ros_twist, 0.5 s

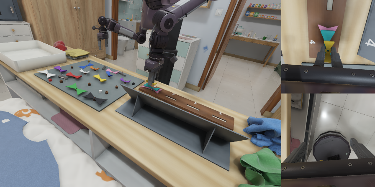R 441 -110 835, 0 0 -100, -26 -96 0, 110. L 72 511 845, 0 0 -100, 58 81 0, 14. Base. Camera 184 1130 1157, -9 -84 -53, -99 3 12

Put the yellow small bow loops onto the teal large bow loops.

right_twist: {linear: {x: 0.001, y: 0.000, z: 0.000}, angular: {x: 0.00, y: 0.00, z: 0.00}}
right_gripper: {position: 0.110}
left_twist: {linear: {x: -0.012, y: -0.002, z: -0.003}, angular: {x: 0.00, y: 0.00, z: 0.00}}
left_gripper: {position: 0.008}
cmd_vel: {linear: {x: 0.000, y: 0.000}, angular: {z: 0.000}}
